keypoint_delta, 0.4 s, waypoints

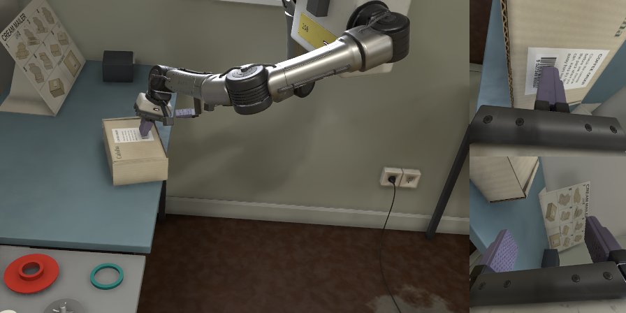R -100 843 1517, -98 14 -12, -14 -99 -1, 94. L -187 875 1376, -33 94 -11, -89 -35 -29, 0. Base. Camera 965, 5 57 82, 100 -10 0

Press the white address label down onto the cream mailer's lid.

R500500500 L500507499500500500500500500 B500500500
